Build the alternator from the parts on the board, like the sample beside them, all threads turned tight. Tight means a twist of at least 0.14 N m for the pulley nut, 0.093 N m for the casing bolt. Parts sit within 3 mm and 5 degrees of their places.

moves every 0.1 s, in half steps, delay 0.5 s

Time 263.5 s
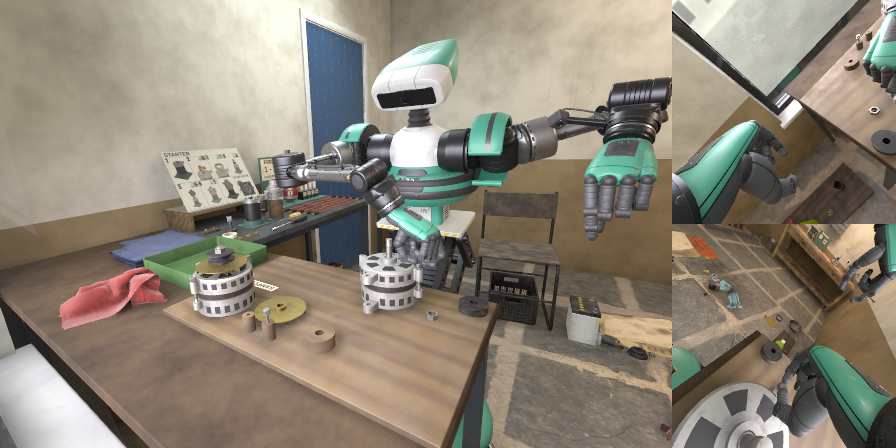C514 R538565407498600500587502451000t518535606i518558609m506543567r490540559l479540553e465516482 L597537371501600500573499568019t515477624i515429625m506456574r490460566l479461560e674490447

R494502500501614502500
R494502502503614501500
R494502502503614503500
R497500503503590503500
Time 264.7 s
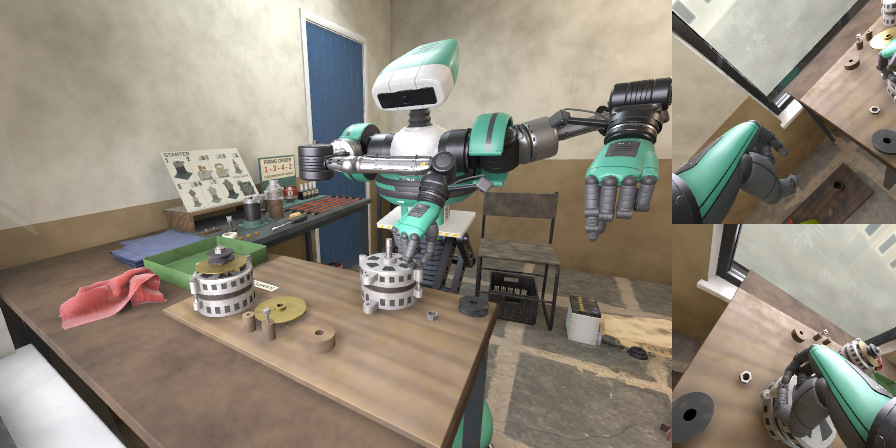C514 R538565407501600501421502439001t518535606i519557608m506545563r490543556l478541551e485512467 L598537371501600500573499568019t515477624i515429625m506456574r490460566l479461560e674490447

R499498503500500500500
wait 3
Rt500505497i501494497
Rt500502499i500498499
Rt500499500i500501500
Rt500498500i500502500
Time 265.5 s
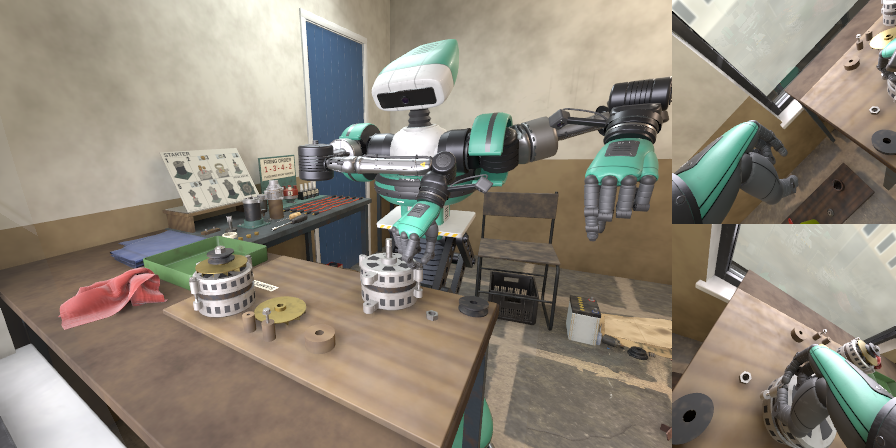C514 R538565407501600501420501440001t518534606i519557608m506545563r490543556l478541551e485512467 L598537371501600500573499568019t515477624i515429625m506456574r490460566l479461560e674490447

R500500500t500497500i500503500
Rt500496500i499506500m500499504r500498502l500499502
Rt499498500m500500506r500498506l500499503
Rm500500506r500500505l501497504
Rm500500506r500499503l501499505
Ri500500499m500499505r500500502
R501498502500490500500r500500502l500500503
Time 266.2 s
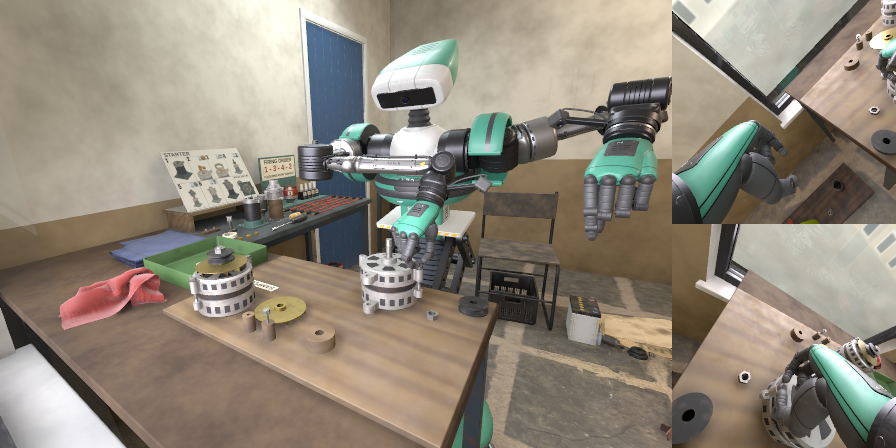C514 R538565407501600501420501440005t518532606i519560608m506545563r490543556l478541551e485512467 L597537371501600500573499568019t515477624i515429625m506456574r490460566l479461560e674490447

R501500502502452499500i500499500m500500502r500500502
R500502500500412500500r500500502l500500502
R498500501500392500500r500500502e421488550
R499498503499388498500
